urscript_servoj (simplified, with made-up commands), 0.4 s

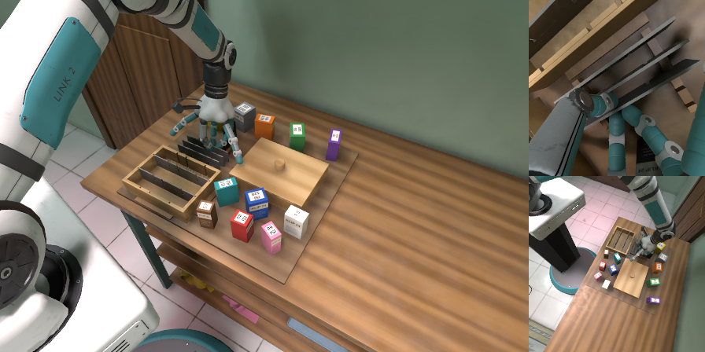R joints -27 61 76 5 60 12, 550 273 45, -29 -7 -96, 93 21 -30, 10, tips 0 -12 146, 112 -36 129, 8 11 147, -8 11 147, -112 -36 129. Torso joints 752. Base. Camera 149 -304 685, 48 46 -75, 68 -73 -1
servoj([-0.4765, 1.0615, 1.3323, 0.0787, 1.0397, 0.2067])
rq_move(238)
set_thumb([0.000, -0.012, 0.146])
set_index([0.112, -0.036, 0.129])
set_middle([0.008, 0.011, 0.147])
set_ring([-0.008, 0.011, 0.147])
set_little([-0.112, -0.036, 0.129])
set_torso([0.752])
set_base([0.000, 0.000, 0.0000])

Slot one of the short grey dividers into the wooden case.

rq_move(255)
set_thumb([0.000, -0.002, 0.143])
set_index([0.112, -0.036, 0.130])
set_middle([-0.001, -0.001, 0.138])
set_ring([0.001, -0.002, 0.138])
set_little([-0.112, -0.036, 0.130])
